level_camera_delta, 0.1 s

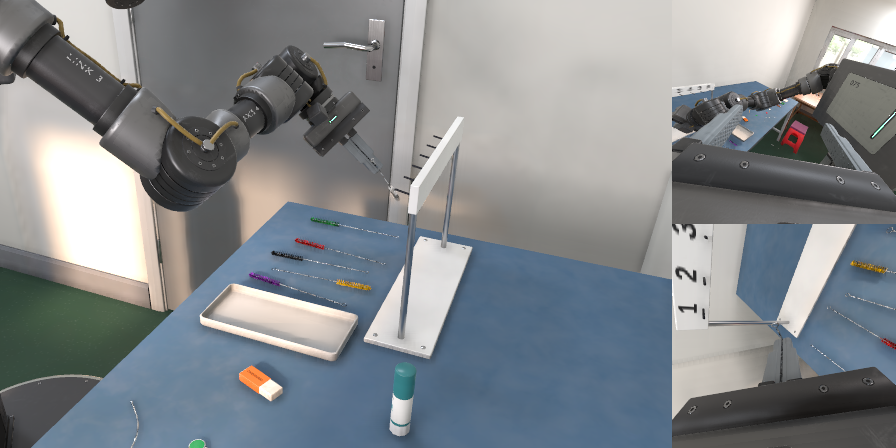R 78 425 1003, 71 68 -18, -70 64 -33, 1. L -262 122 1232, 2 7 -100, -99 -11 -2, 110. Camera 587, 1 48 88, 100 -3 0

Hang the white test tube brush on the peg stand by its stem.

R520488495470470505499 L500500500
